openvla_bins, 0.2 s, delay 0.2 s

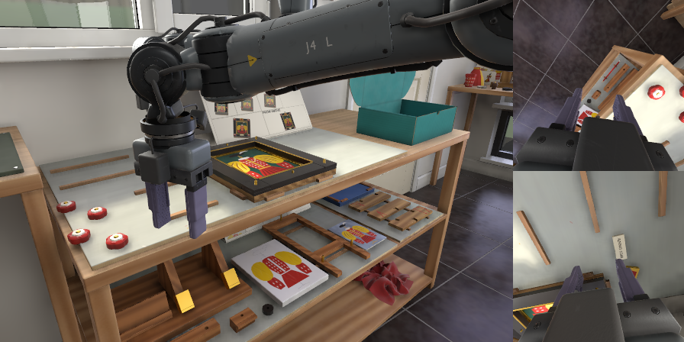R -248 -87 873, 1 93 36, -57 -30 77, 57. L -112 74 487, 1 93 36, -90 -15 41, 54. Base. Camera 326, -1 -93 -36

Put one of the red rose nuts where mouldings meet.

128 128 128 128 128 128 155 98 124 140 128 99 117 139 128 128 128
